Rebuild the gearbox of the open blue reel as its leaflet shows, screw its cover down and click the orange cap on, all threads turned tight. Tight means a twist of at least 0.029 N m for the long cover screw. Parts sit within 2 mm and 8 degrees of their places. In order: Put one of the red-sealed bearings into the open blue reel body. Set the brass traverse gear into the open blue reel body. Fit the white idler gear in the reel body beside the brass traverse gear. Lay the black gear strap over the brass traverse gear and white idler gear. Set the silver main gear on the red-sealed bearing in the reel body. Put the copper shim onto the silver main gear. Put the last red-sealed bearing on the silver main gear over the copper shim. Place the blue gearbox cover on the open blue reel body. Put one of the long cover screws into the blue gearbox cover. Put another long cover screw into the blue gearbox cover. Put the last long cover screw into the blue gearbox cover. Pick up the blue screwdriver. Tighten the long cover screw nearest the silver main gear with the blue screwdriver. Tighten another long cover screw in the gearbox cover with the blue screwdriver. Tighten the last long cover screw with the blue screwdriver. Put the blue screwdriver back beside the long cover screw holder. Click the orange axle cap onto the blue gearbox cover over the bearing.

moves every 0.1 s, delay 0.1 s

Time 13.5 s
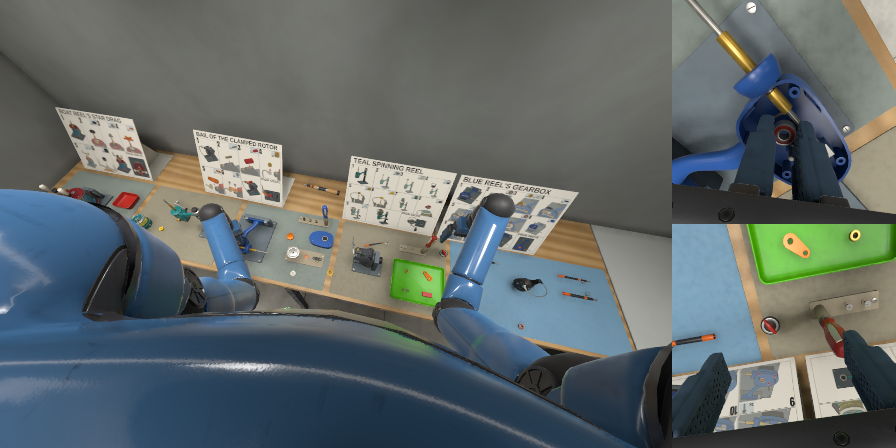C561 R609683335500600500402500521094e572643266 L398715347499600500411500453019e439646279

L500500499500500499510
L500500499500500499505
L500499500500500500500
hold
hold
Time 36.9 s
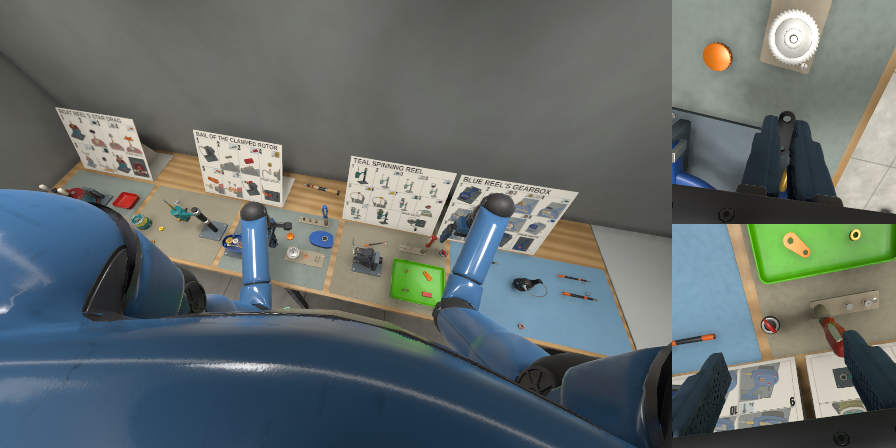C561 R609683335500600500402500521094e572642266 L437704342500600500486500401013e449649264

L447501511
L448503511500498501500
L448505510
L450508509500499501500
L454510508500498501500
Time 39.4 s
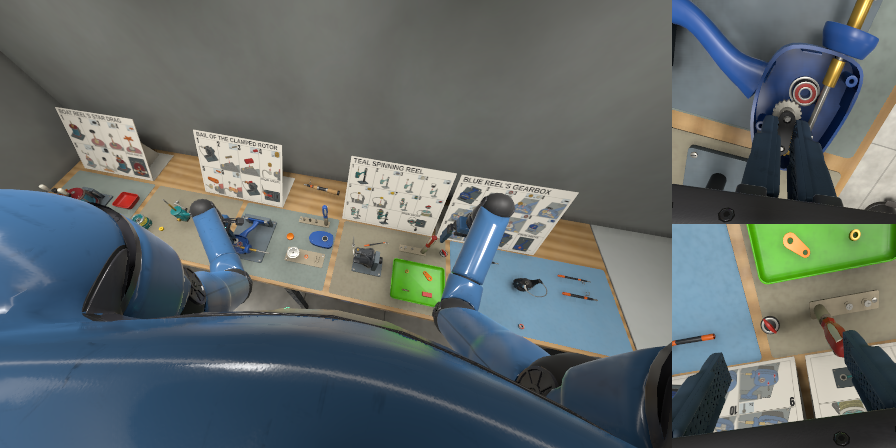C561 R609683335500600500402500521094e572642266 L390714351500600500492500400013e433644285

L500500500500500500506
hold
hold
L500498500
L502492499500501500500
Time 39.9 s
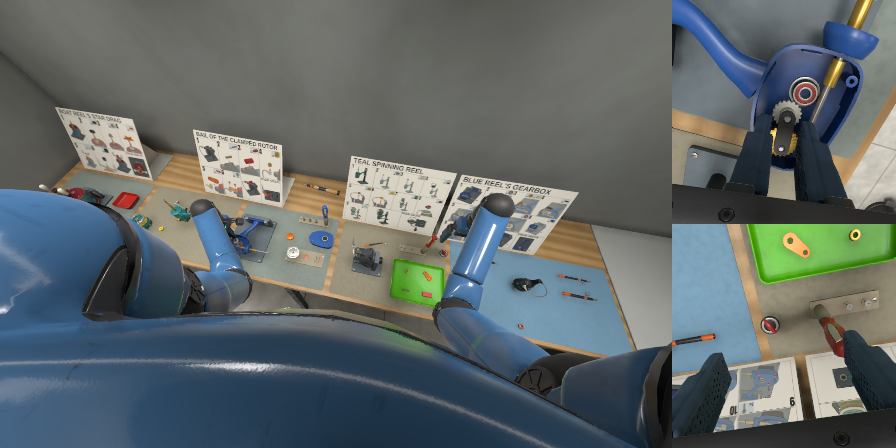C561 R609683335500600500402500521094e572642266 L390714351500600500492500400019e434644285

L506484498500504500503
L517480496500510500500
L529478493500515500500
L537481491500517500500
L540486491500517499500
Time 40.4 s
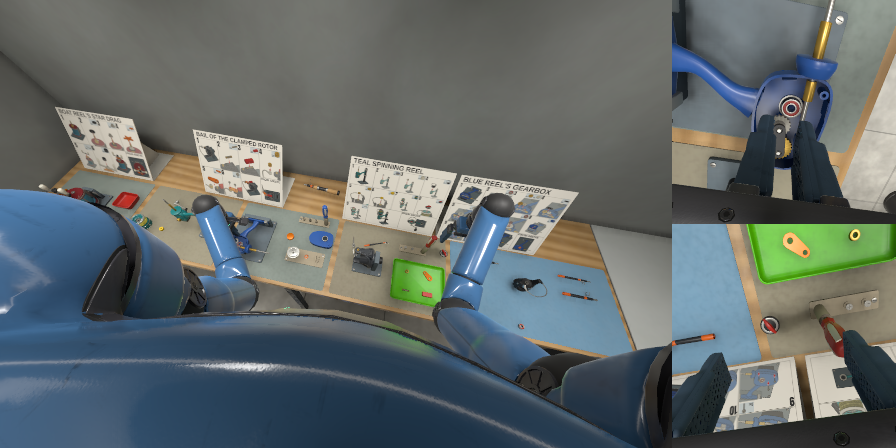C561 R609683335500600500402500521094e572642266 L399704349499600500475500403021e438646280

L541490491500517499500
L542493492500517500500
L542497493500518500500
L542501494500518499500
L543504495499517499500
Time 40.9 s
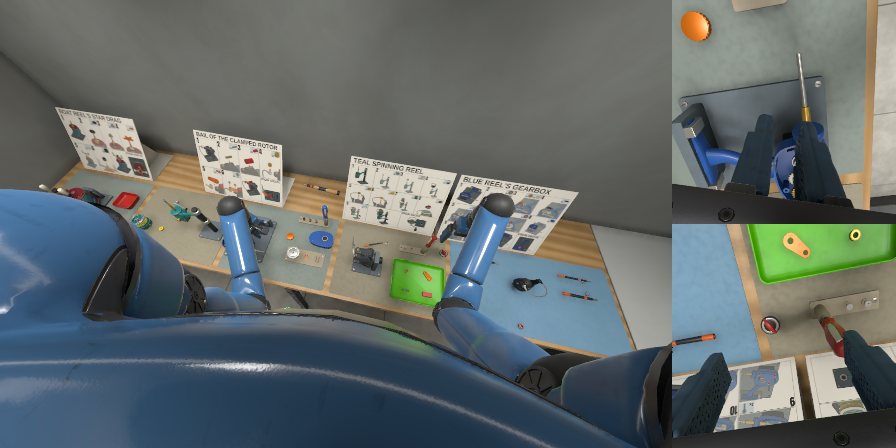C561 R609683335500600500402500521094e572642266 L420700345499600501447500415022e447648269

L543506495499517500500
L542510495500517500500
L540513494500517499500
L537516495500517499500
L533518495500515499500
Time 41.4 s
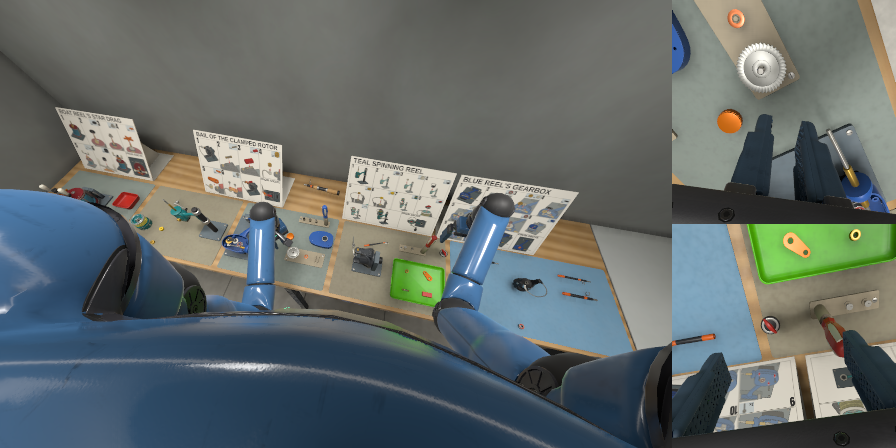C561 R609683335500600500402500521094e572642266 L446705341499600500420499440022e450649262

L523516497500511499500
L512512499501507499500
L505507500501504500500
L501502499500501500500
hold
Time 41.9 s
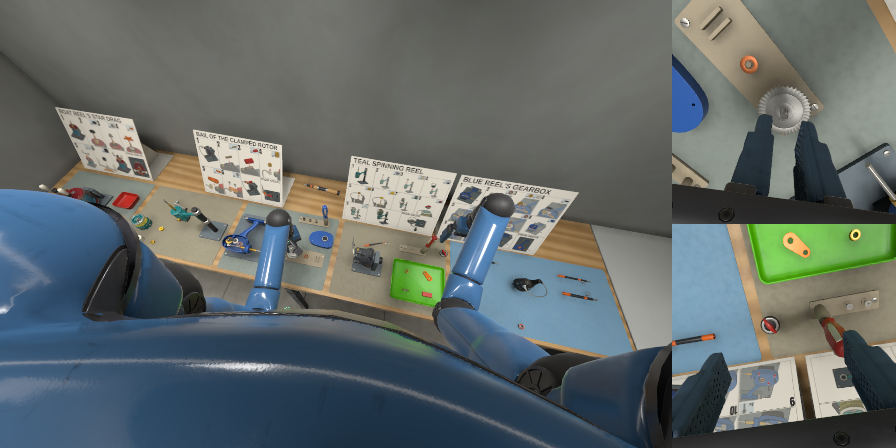C561 R609683335500600500402500521094e572642266 L455712340500600500411500454022e451649260

hold
L500506500
L500512500
L500516500
L500517500
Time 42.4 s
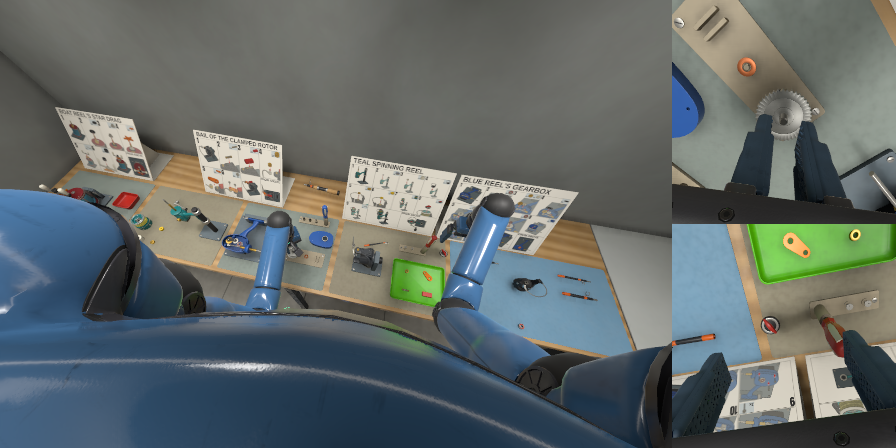C561 R609683335500600500402500521094e572642266 L454716340500600500412500453022e451649261

L500514500
L500510500
hold
L500501500
L500500500500500500485
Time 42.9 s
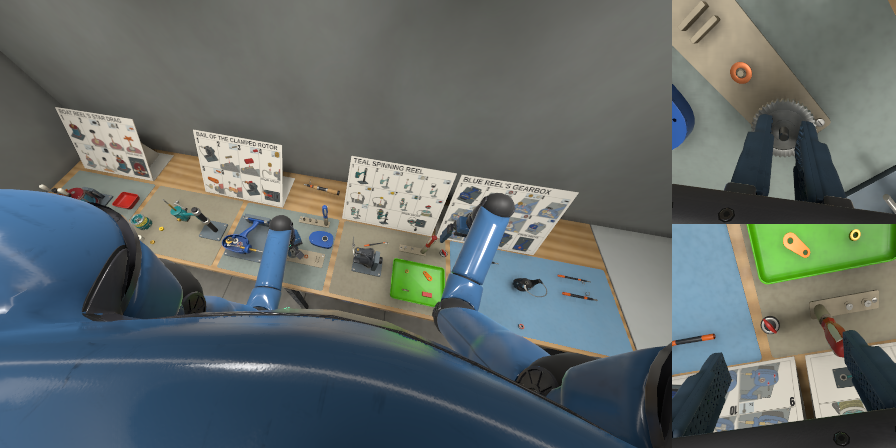C561 R609683335500600500402500521094e572642266 L455722340500600500412500453022e451649261

hold
hold
hold
hold
hold
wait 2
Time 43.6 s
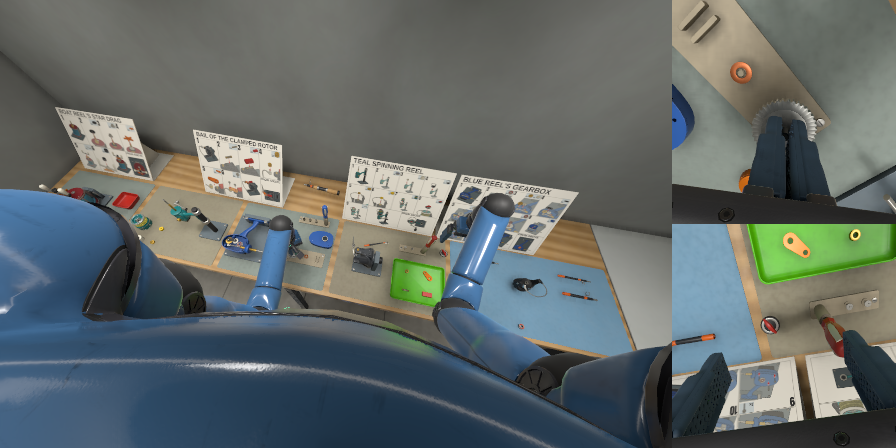C561 R609683335500600500402500521094e572642266 L455722340500600500412500453007e451649262

L500499500500500500497
hold
hold
hold
L500494500
L499488500
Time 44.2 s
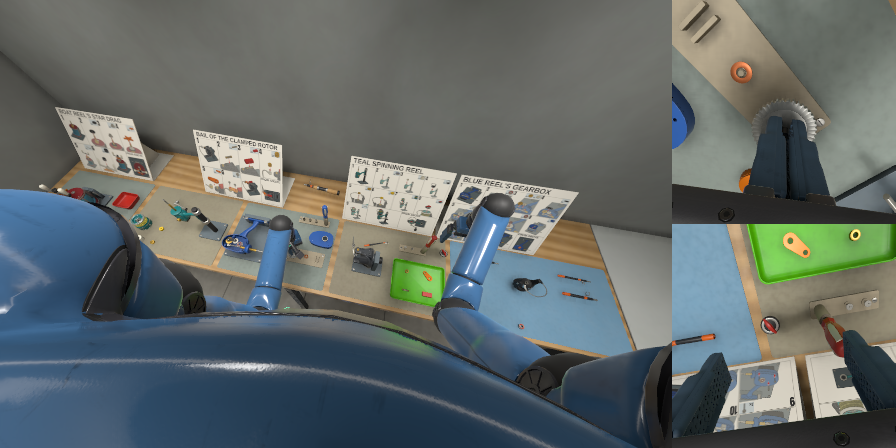C561 R609683335500600500402500521094e572642266 L455721340500600500412500453006e451649262

L493482500
L486478500
L473476502
L462475504
L457476506499500500500
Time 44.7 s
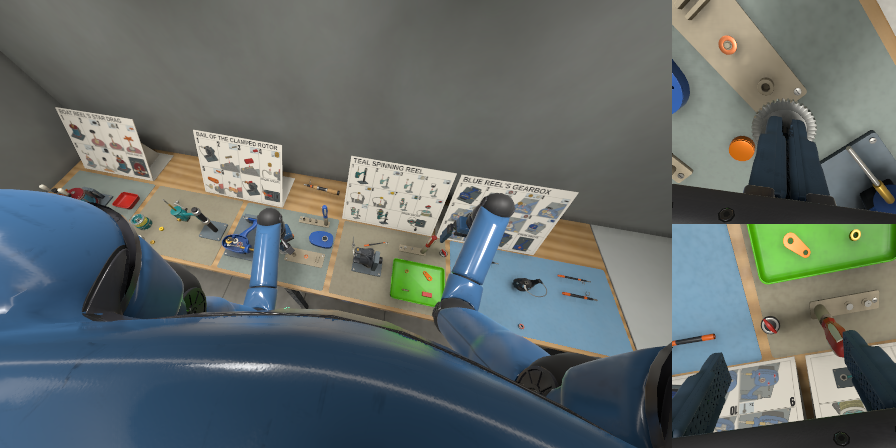C561 R609683335500600500402500521094e572642266 L445710341500600500412500453006e450649261

L455477508
L453478509
L452481509
L452487508
L451493508
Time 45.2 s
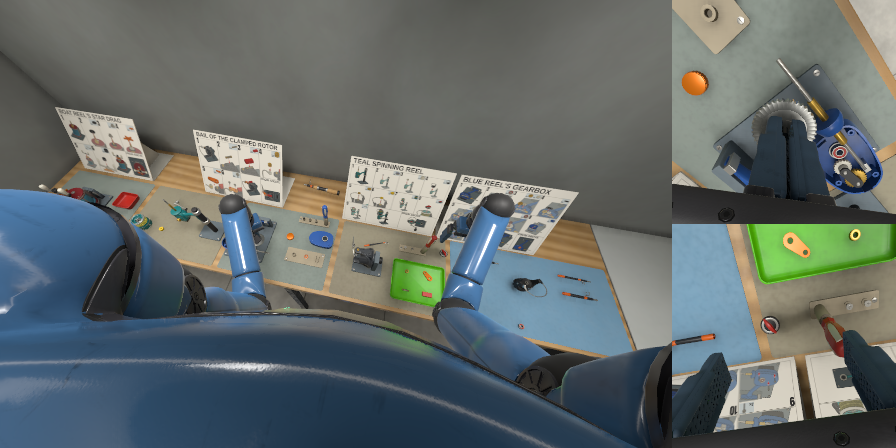C561 R609683335500600500402500521094e572642266 L420698345501600500412500453006e447648269

L452502505
L457510503
L470514501501500501500
L484513500
L494508500
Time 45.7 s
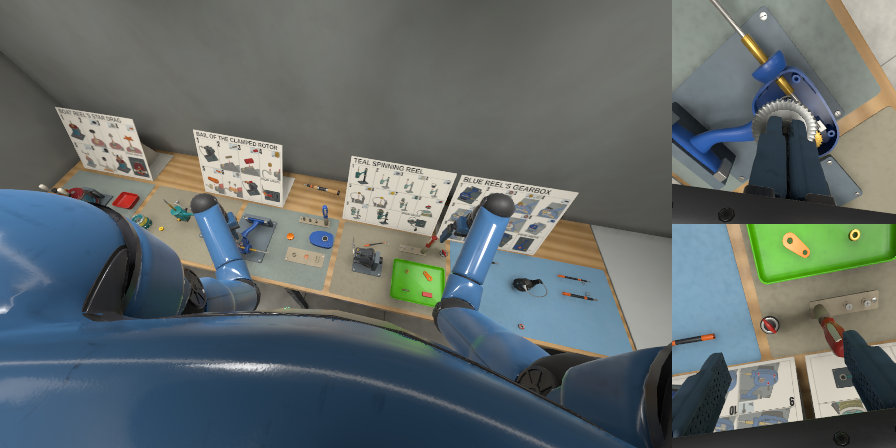C561 R609683335500600500402500521094e573642266 L399702347501600500412500453006e439646278

hold
hold
hold
L500505500
L500509499
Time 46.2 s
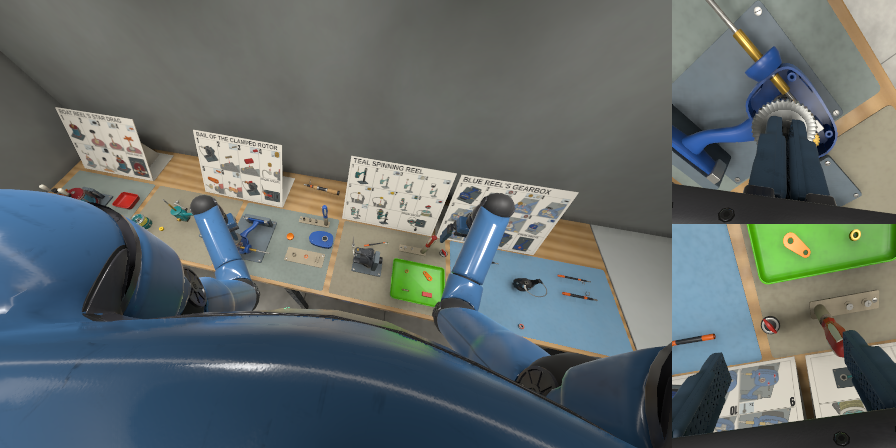C561 R609683335500600500402500521094e572642266 L397704347500600500412500453006e438646279

L501510499
L501510499
L500509500
L500507500
L500505500
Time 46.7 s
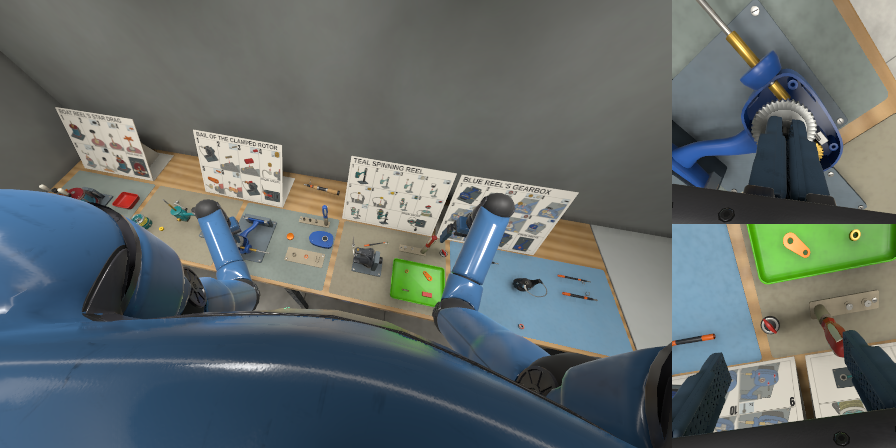C561 R609683335500600500402500521094e572642266 L398709347500600500412500453006e439646279

L500504500
hold
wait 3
L500500500500500500510
hold
hold
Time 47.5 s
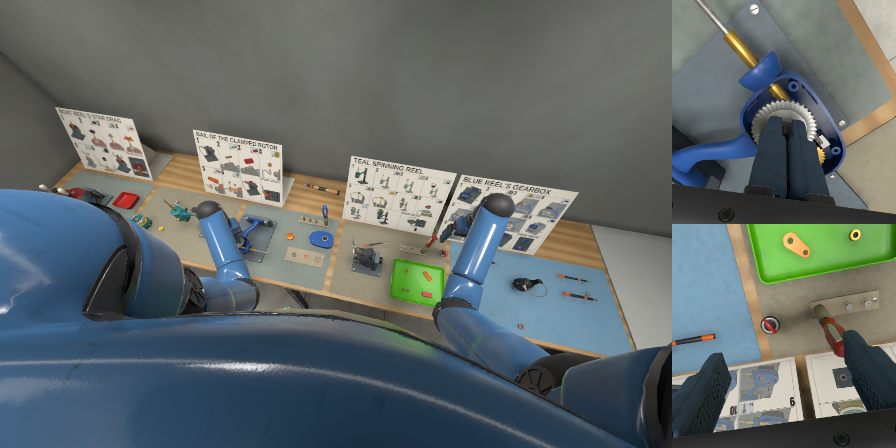C561 R609683335500600500402500521094e572642266 L398711347500600500412500453006e439646279

hold
hold
hold
L500498499
L502491499
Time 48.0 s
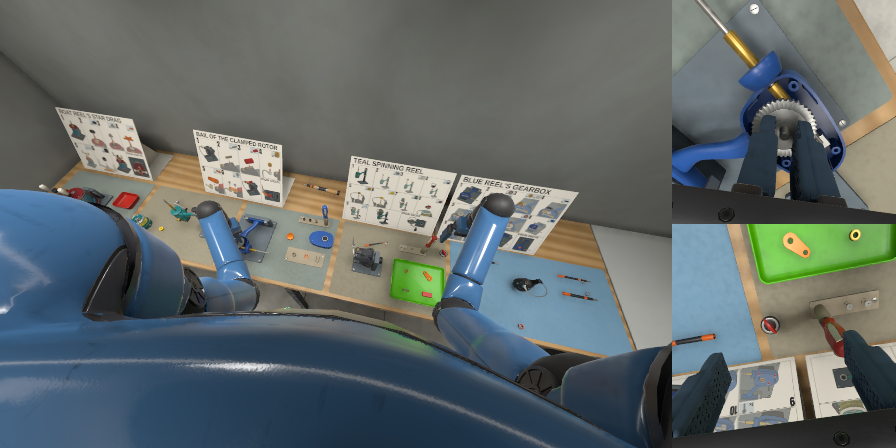C561 R609683335500600500402500521094e572642266 L398711347500600500412500453016e439646279

L506484499500501500514
L522483497500502500500
L539485493500503500500
L549492491500503500500
L553498492500503499500
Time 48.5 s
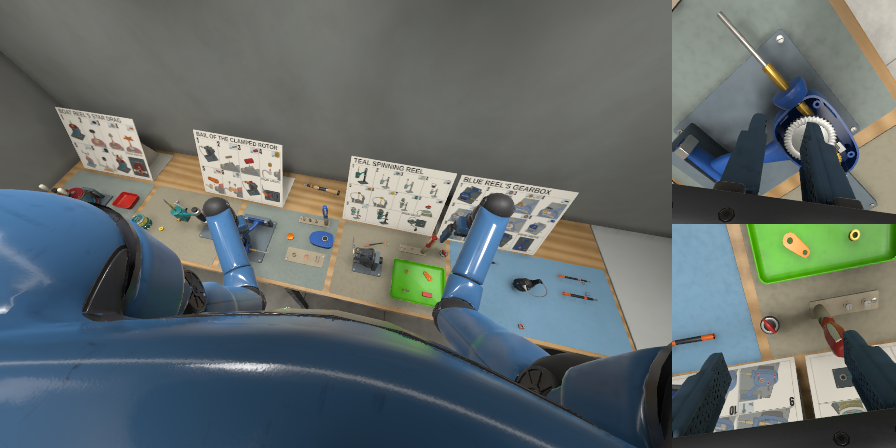C561 R609683335500600500402500521094e572642266 L410703345499600500410500456030e443648274

L553504493500504499500
L552508493500504500500
L552511493500503500500
L552513493500503499500
L551515494500504499500
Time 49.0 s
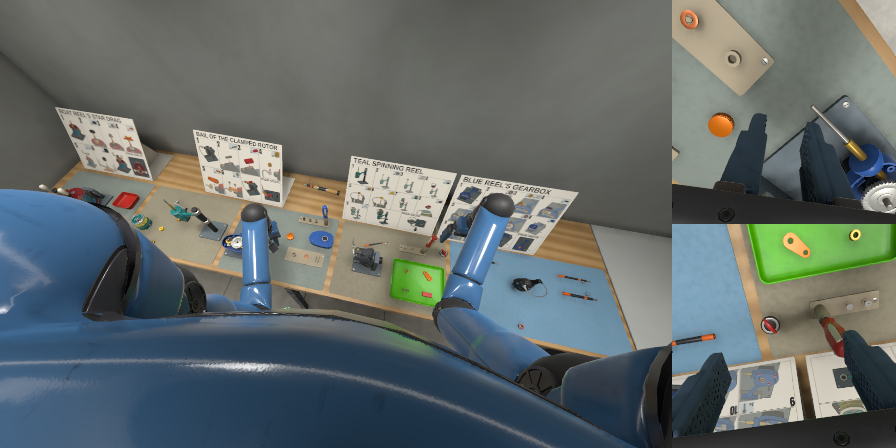C561 R609683335500600500402500521094e572642266 L439707341499600500407499462030e450649263

L551517494500504499500
L549518493500503499500
L544519493500503499500
L532518495500503499500
L518514498
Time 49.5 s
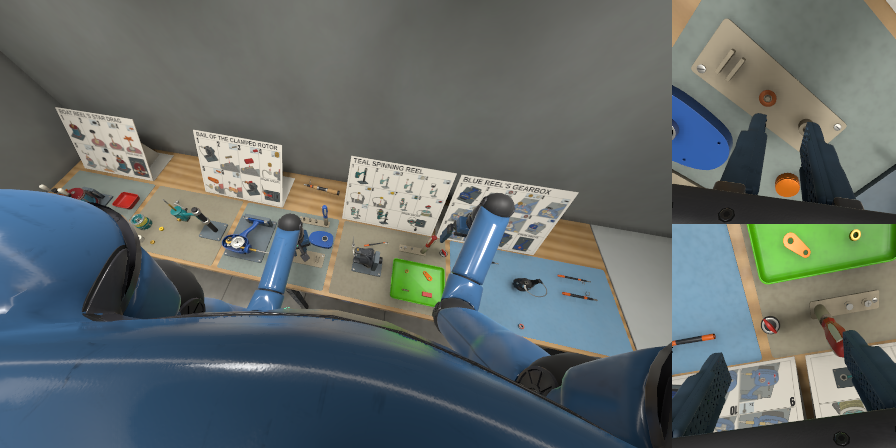C561 R609683335500600500402500521094e572642266 L465716338499600500405500468030e451649259

L508508500
L502503500
hold
hold
L500505499
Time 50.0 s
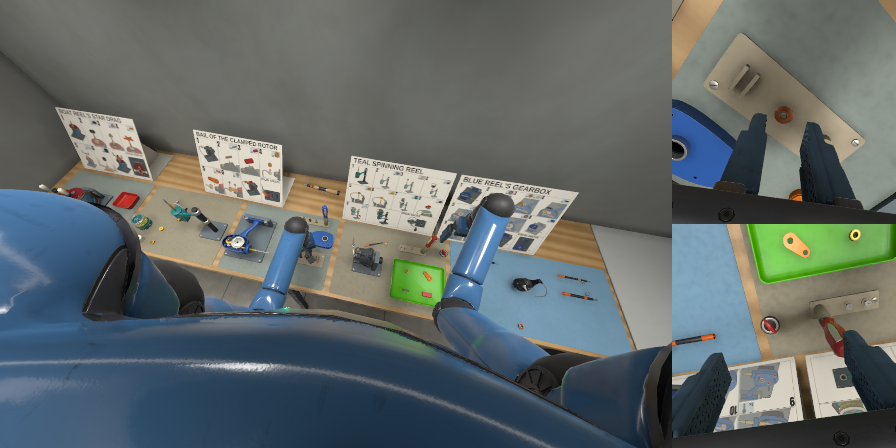C561 R609683335500600500402500521094e572642266 L468719337500600500405500469030e451649260

L501510499
L501515500
L500517500
L500513500
L500508500
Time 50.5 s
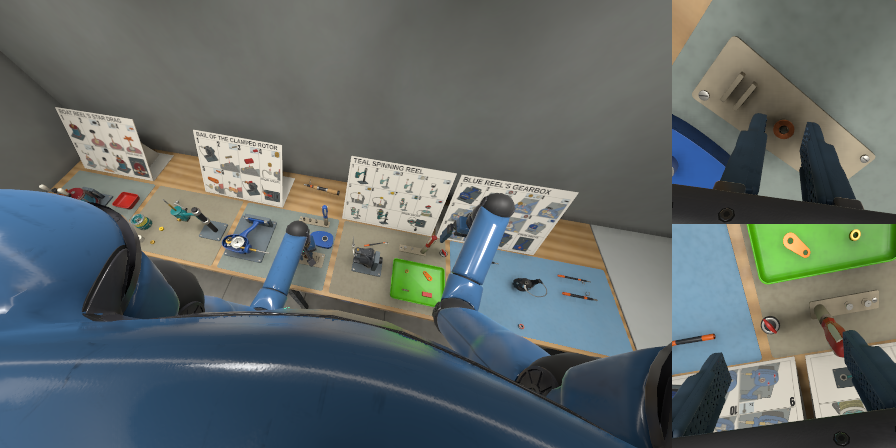C561 R609683335500600500402500521094e572642266 L468726337500600500405500469030e451649261

L500504500
hold
hold
L500500500500500500483
hold
hold
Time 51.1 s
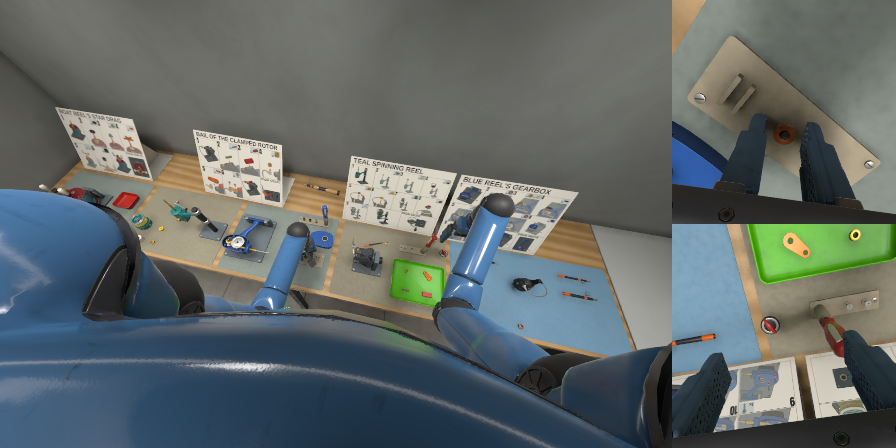C561 R609683335500600500402500521094e572642266 L468728337500600500405500469028e451649262

hold
hold
hold
L500499499500500500495
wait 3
L499494500
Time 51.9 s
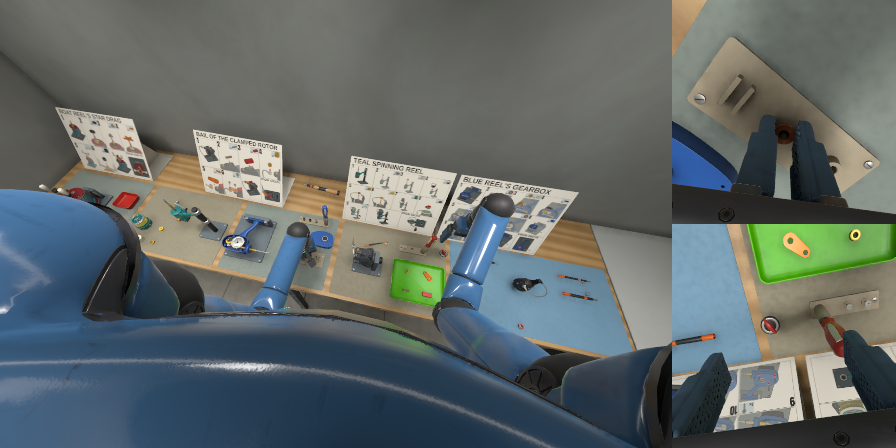C561 R609683335500600500402500521094e572642266 L468728337500600500405500469017e451649261

L498487501
L489481502
L478478502
L467477503
L459478504
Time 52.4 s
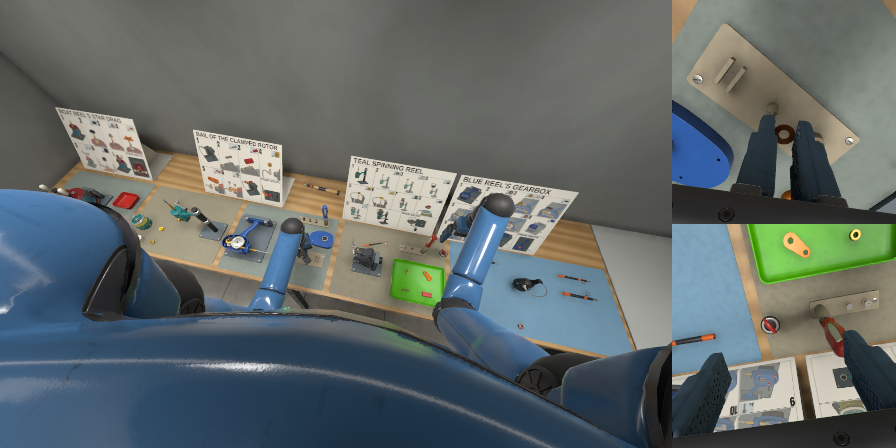C561 R609683335500600500402500521094e572642266 L463720338501600500405501469017e451649260

L455479505
L454480506
L454482506
L453484506
L452486507
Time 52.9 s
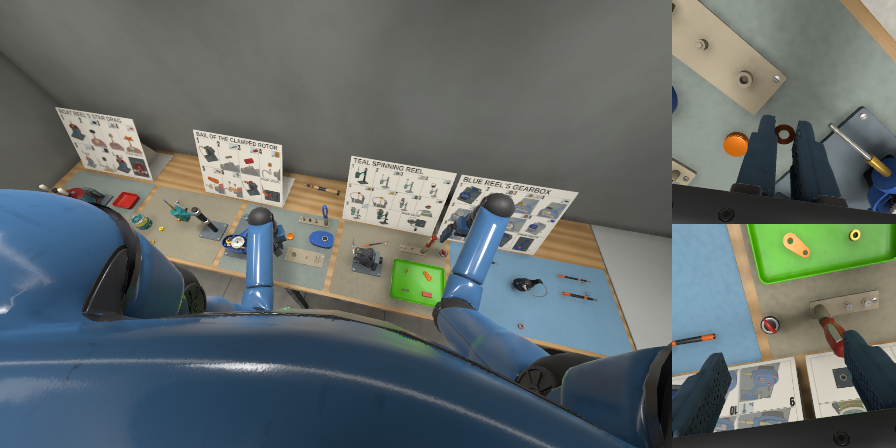C561 R609683335500600500402500521094e572642266 L439708341501600500405501469017e450649261

L451489507
L450492508
L451496509
L453501508
L457505507
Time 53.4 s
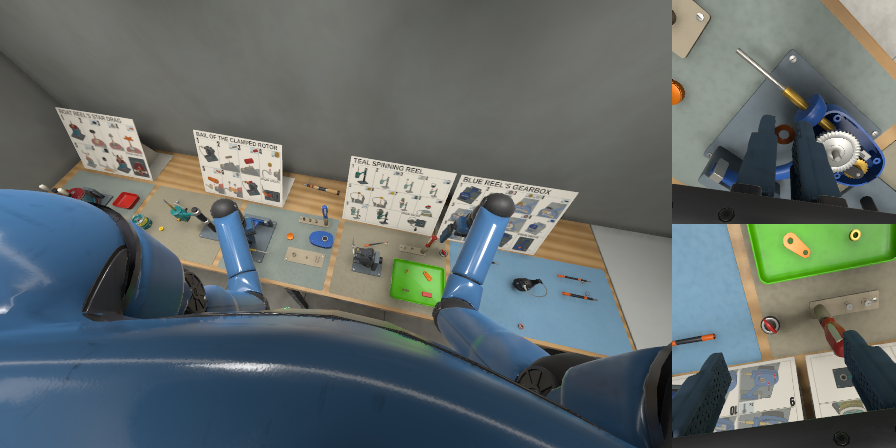C561 R609683335500600500402500521094e572642266 L412703345501600500405501469017e445648272

L469508506
L483509503
L493505501
hold
hold
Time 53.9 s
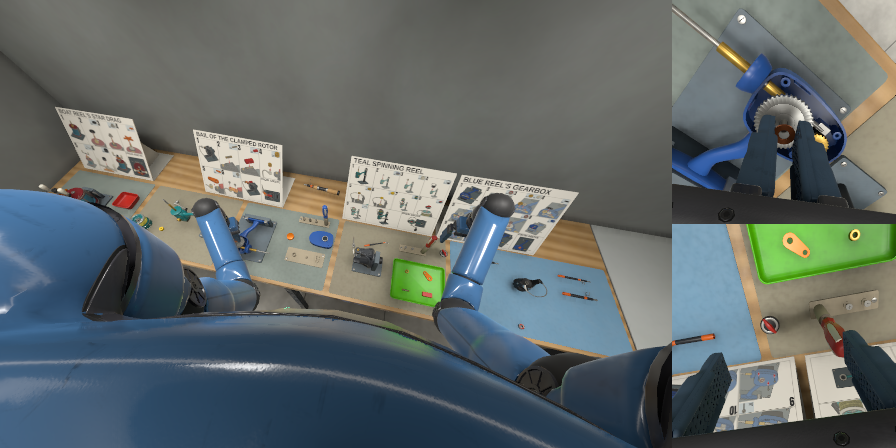C561 R609683335500600500402500521094e572642266 L398707347500600500405500469017e439646278

hold
L501504500
L501508500
L501507500
L500504500
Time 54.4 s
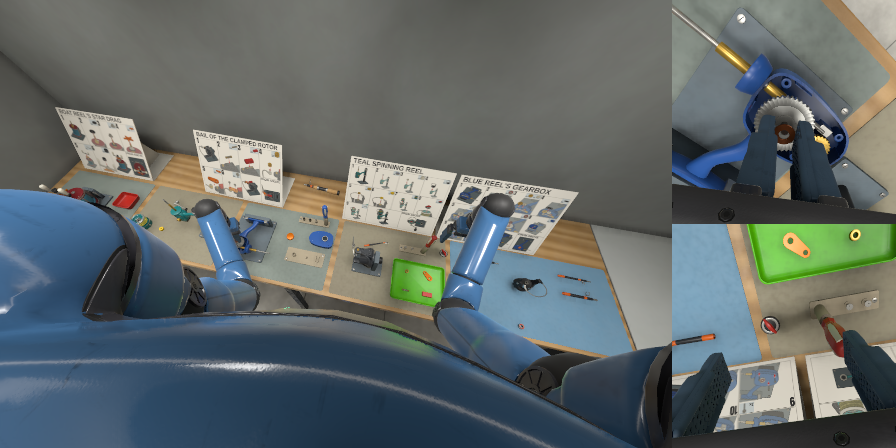C561 R609683335500600500402500521094e572642266 L398709347500600500405500469017e439646278

L500502500
hold
hold
L500503499
L500505499500500500510
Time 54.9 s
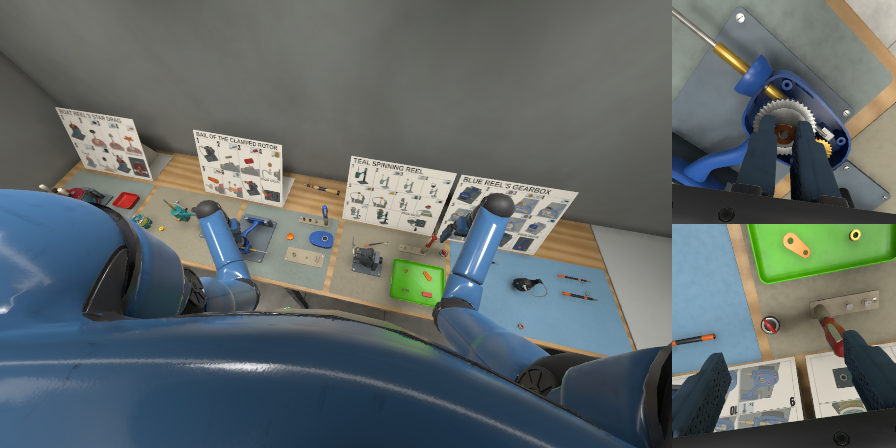C561 R609683335500600500402500521094e572642266 L398710347500600500405500469017e439646279

L500504499500500500506
L500501500
hold
hold
hold
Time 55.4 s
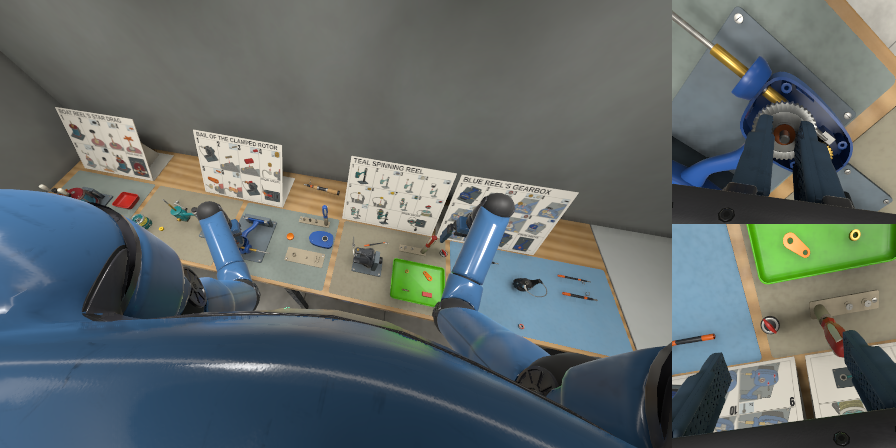C561 R609683335500600500402500521094e572642266 L398711347500600500405500469023e439646278

R501500499500500500460 L500499500
R505502495500502500460 L500494500
R512505489501504500460 L500489500
R522509480503508499460 L500483500
R531513473503511499460 L500479500
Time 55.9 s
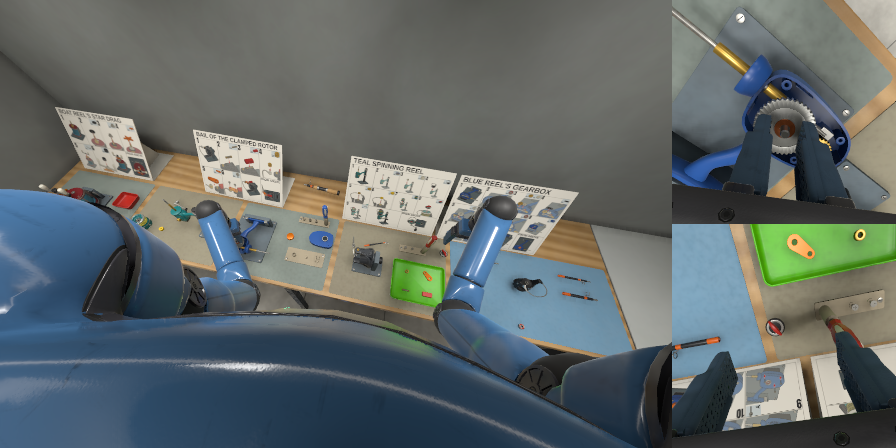C561 R611684333500600500403500523083e573643264 L398709347500600500405500469023e439646278

R535515468503512499471 L500482499
R537515466503513498500 L500489499
R537516466503513498500 L500495500
R537516466504513498500
R536516466503513497500
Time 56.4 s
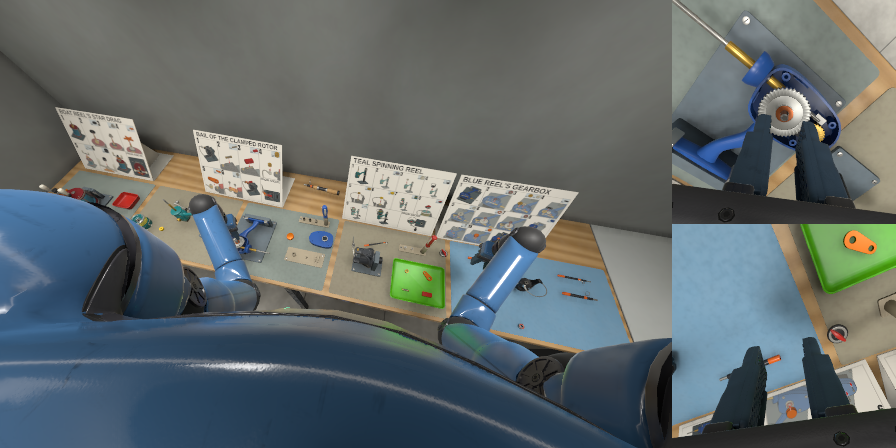C561 R631693316503600507411500546032e574645255 L398701347500600500405500469023e439646278

R536515466503513497500
R536516465503513497500
R536516464503513497500
R535517464502513497500
R535518465502514497500
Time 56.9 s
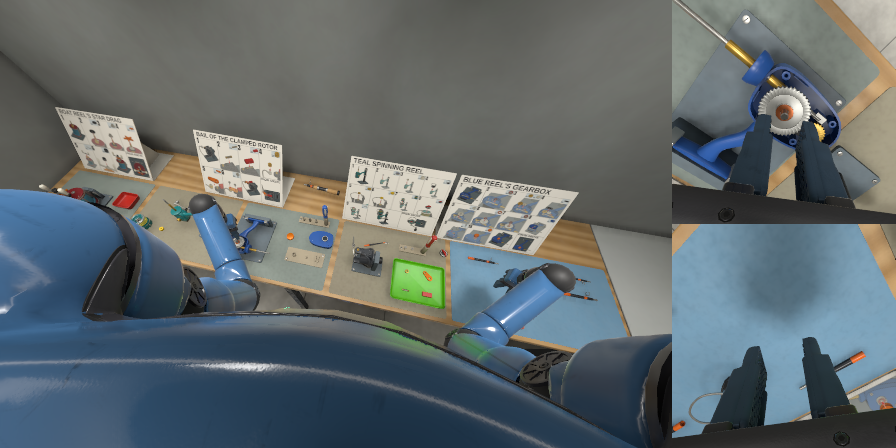C561 R651702296510599512425499566032e577646248 L398701347500600500405500469023e439646278

R535518465502514497500
R534519465502513497500
R532520466502512496500
R529520469502512496500
R521518478501509497500
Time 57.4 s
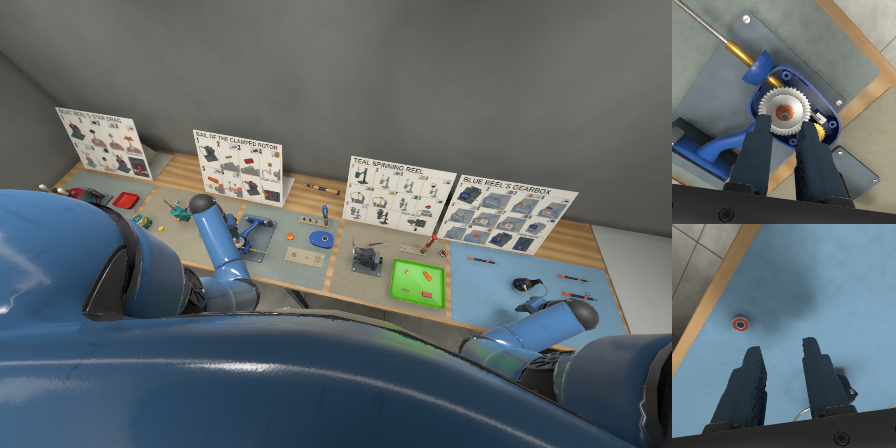C561 R670713276518598513444500583032e584644245 L398701347500600500405500469023e439646278

R513514487500506498500
R505507495
R501501499
hold
hold
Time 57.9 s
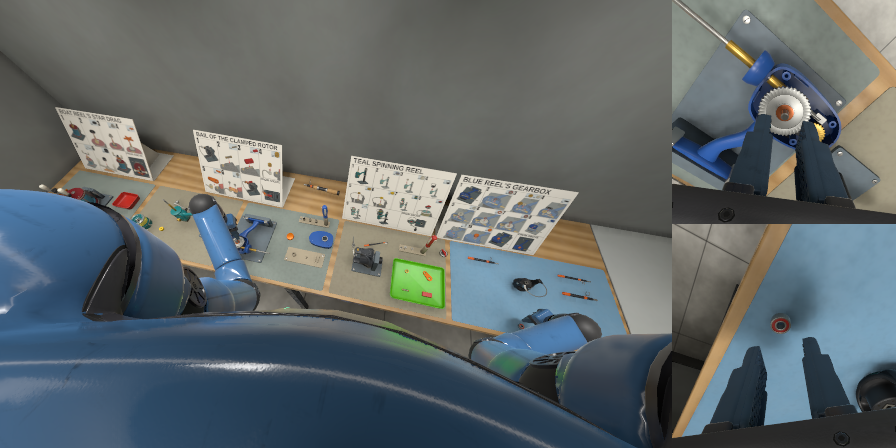C561 R676719269522597512453500588032e588643244 L398701347500600500405500469023e439646278

R501506501
R503514501
R503519501
R502521500
R501517500
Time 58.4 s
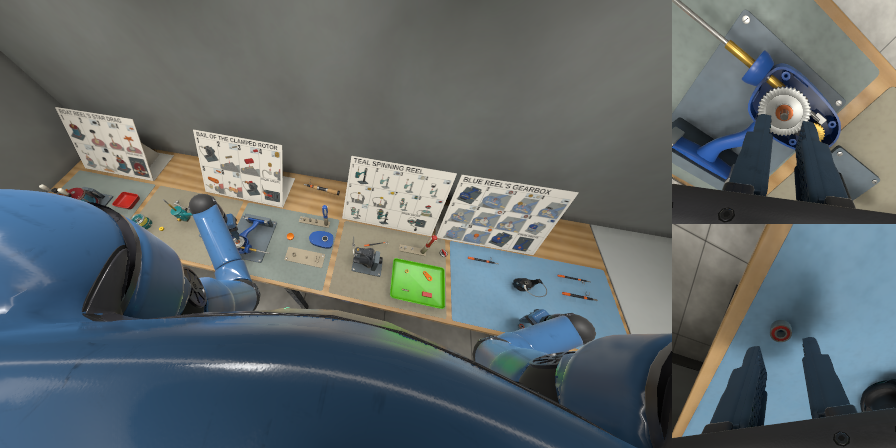C561 R677724270522597511453500588032e591642245 L398701347500600500405500469023e439646278

R500511500
hold
R500500500
R499500500500500500483
hold
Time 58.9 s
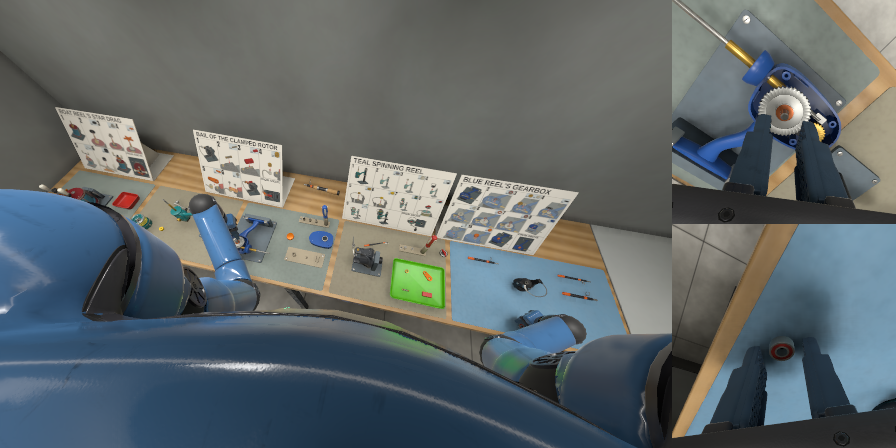C561 R678730270522597511453500588032e594640245 L398701347500600500405500469023e439646278

hold
hold
hold
hold
hold
hold
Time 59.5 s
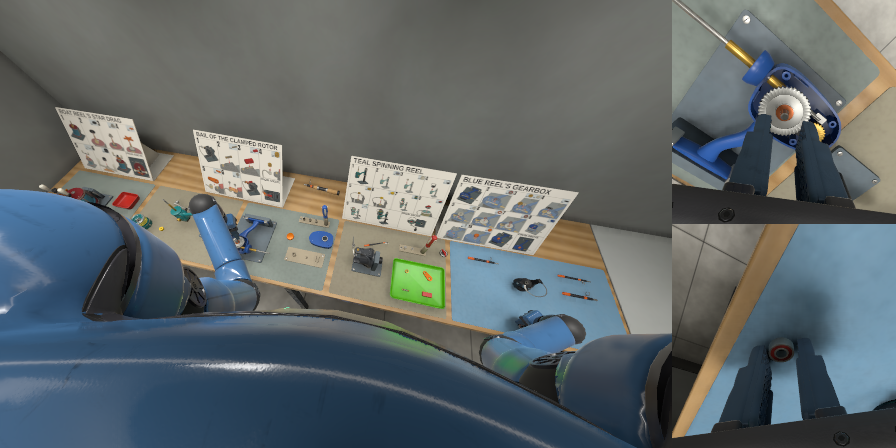C561 R677730270522597511453500588020e594641245 L398701347500600500405500469023e439646278

hold
hold
R500500500500500500495
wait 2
R499491501
R495483503
R483479511500498500500
R469478519500496500500
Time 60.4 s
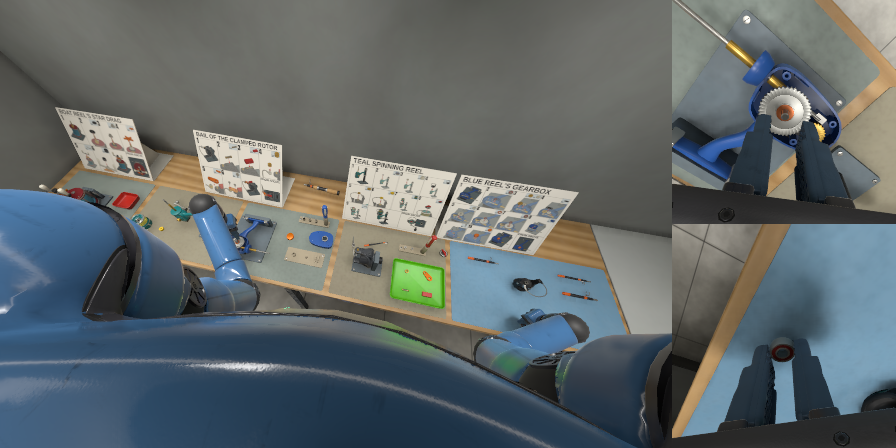C561 R675725271522597511453500588019e590642245 L398701347500600500405500469023e439646278

R462479524500496500500
R459481527501496500500
R458482528501496500500
R459483527500496500500
R459484527500496501500
